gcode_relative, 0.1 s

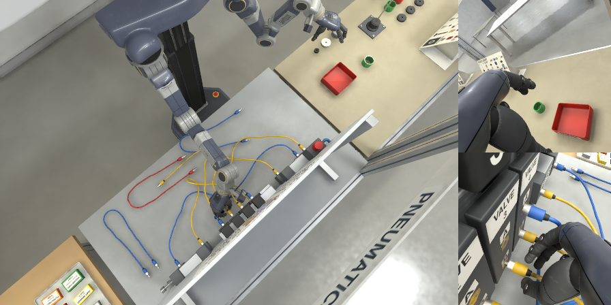R 643 -355 915, 39 8 -92, 0 -100 -9, 19, tips 15 30 124, 24 64 125, 6 63 125, -10 40 65, -21 39 59. L 410 452 1153, 16 13 -98, -77 -60 -21, 96, tips 15 12 123, 24 -106 124, 6 -106 125, -10 -40 66, -21 -39 60. Base. Camera 678 -373 2173, -17 16 -97, 68 74 0

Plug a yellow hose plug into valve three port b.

T1 G91 G1 X0.0 Y0.0 Z0.0 A0.0 B0.0 C0.0 S11.6
T1 M100 (thumb) 0.0 2.3 0.1
T1 M100 (index) 0.1 -2.4 0.1
T1 M100 (middle) 0.0 -2.2 0.0
